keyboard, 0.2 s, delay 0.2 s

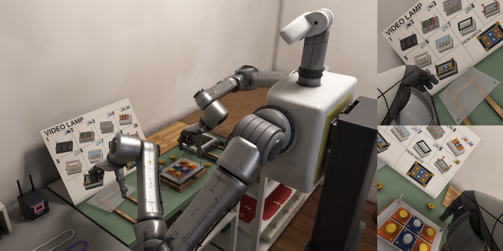R 13 722 1193, -1 100 1, -77 -1 64, 54, tips 11 6 136, 17 100 133, 6 52 95, -11 44 82. L -256 708 935, 0 100 0, 77 0 -63, 104, tips 8 20 127, 25 -123 129, 7 -122 130, -12 -123 125. Base. Camera 830, 0 45 89, 100 -1 0

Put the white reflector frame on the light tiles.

R> z50 index 0 0 -1 middle 0 2 0 ring 1 2 0
